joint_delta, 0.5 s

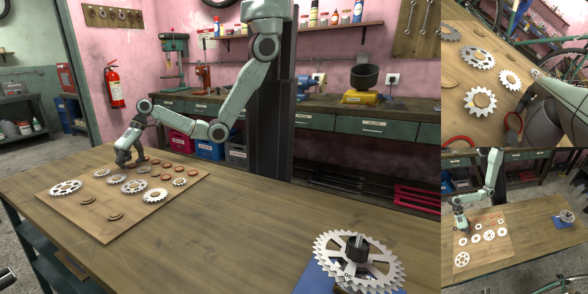R joints 65 26 93 28 -91 -42, 434 -491 13, 2 -1 -100, 97 -26 2, 20, tips 22 29 129, 23 83 130, 8 52 82, -13 49 73. Torso joints 565. Base. Camera 1150 226 450, -86 -36 -37, -36 93 -5

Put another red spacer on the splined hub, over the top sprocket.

R477508561491447549496t500502499i500496499m500500500r500500500 B500500500
